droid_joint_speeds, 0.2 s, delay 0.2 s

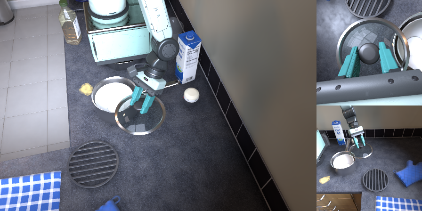R joints -9 39 14 124 -80 40 -29, 427 3 156, 28 -45 -85, -85 -52 0, 40. Camera 975 -74 884, -58 15 -80, 24 97 1

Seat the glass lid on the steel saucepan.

[0.05, -0.15, -0.06, 0.36, 0.32, 0.05, 0.41, 0.68]
